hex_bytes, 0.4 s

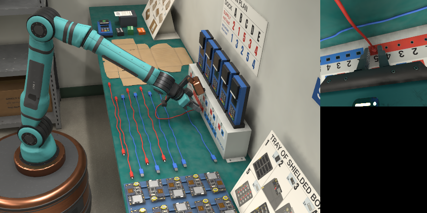R 203 1045 1497, 73 67 16, -21 0 98, 21. Base. Camera 1098, 2 57 82, 100 -3 0

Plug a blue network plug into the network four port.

7B377F6B288580A899B787FC8007FF
